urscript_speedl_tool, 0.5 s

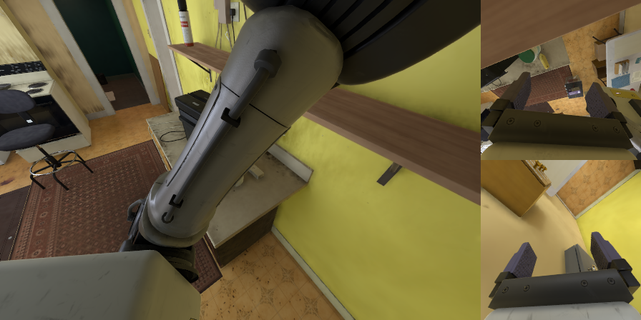R 390 188 -414, 0 100 0, -7 0 100, 94. L 142 81 439, 0 100 0, 7 0 -100, 94. Base. Head 86 43. Camera 1736, 0 69 73, 100 0 0

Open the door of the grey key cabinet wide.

speedl(in_tool([0.000, 0.000, 0.000, 0.00, 0.00, 0.00]), a=5) # right
rq_move(0) # right
speedl(in_tool([0.000, 0.000, 0.000, 0.00, 0.00, 0.00]), a=5) # left
rq_move(0) # left
set_base([0.006, -0.009, 0.252])
set_head([0.00, 0.00])
